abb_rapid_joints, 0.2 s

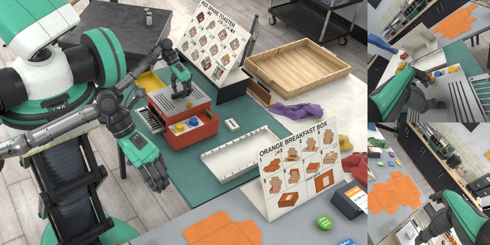R joints 98 14 -75 91 -113 87 -125, 482 87 520, 0 0 -100, 94 34 0, 96, tips 15 -12 123, 21 106 124, 4 106 125, -13 107 122, -28 104 102. L joints -21 1 106 110 60 -105 -66, -45 573 223, 0 -1 -100, -96 -29 0, 36, tips 15 -22 124, 24 -72 126, 7 -73 125, -10 -41 66, -22 -39 59. Torso joints 404. Base. Camera 1061 -251 1320, -58 45 -68, 58 81 4
T_ROB_R: MoveAbsJ [98.0,13.9,-74.5,90.7,-113.4,86.5,-124.6], vmax, fine, tool0;
T_ROB_R: g_MoveTo 96.0;
T_ROB_R: Set_thumb [15.0,-12.0,123.1];
T_ROB_R: Set_index [21.1,105.6,124.2];
T_ROB_R: Set_middle [4.0,106.3,125.3];
T_ROB_R: Set_ring [-12.5,106.7,121.6];
T_ROB_R: Set_little [-28.1,104.4,102.2];
T_ROB_L: MoveAbsJ [-20.6,1.1,106.2,110.4,60.1,-105.1,-66.2], vmax, fine, tool0;
T_ROB_L: g_MoveTo 35.7;
T_ROB_L: Set_thumb [14.9,-21.6,124.4];
T_ROB_L: Set_index [24.1,-71.9,125.8];
T_ROB_L: Set_middle [6.5,-72.8,125.2];
T_ROB_L: Set_ring [-10.0,-40.6,65.6];
T_ROB_L: Set_little [-21.7,-39.4,59.2];
Set_torso [404.4];
Set_base [0.0,0.0,0.0];

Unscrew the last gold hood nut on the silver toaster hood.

T_ROB_R: MoveAbsJ [98.0,14.0,-74.5,90.8,-113.4,86.5,-124.5], vmax, fine, tool0;
T_ROB_L: MoveAbsJ [-19.8,3.3,100.0,109.8,59.2,-103.2,-65.0], vmax, fine, tool0;
T_ROB_L: Set_thumb [15.1,-21.9,124.4];
T_ROB_L: Set_index [24.1,-71.4,125.8];
T_ROB_L: Set_middle [6.5,-72.8,125.1];
T_ROB_L: Set_ring [-10.1,-40.6,65.3];
T_ROB_L: Set_little [-21.5,-39.4,59.0];
Set_base [0.1,0.0,0.0];
